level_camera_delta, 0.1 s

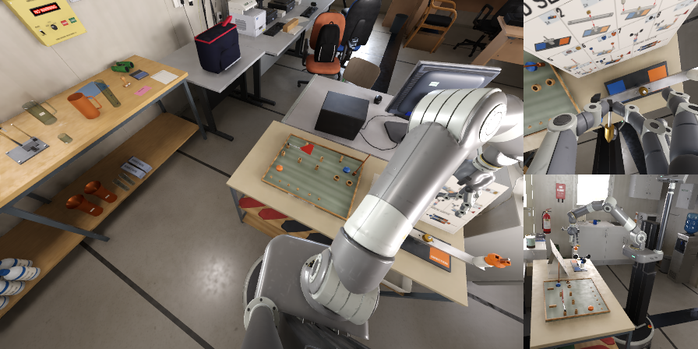R 710 637 321, 1 100 -3, 61 -3 -79, 3, tips 0 -14 175, 30 94 176, 0 12 178, -30 95 176. Base. Camera 925, 0 85 53, 100 0 0

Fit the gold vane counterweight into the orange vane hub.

R535505461499524498497t500525487i500500500m500460475r500500500 B500500500
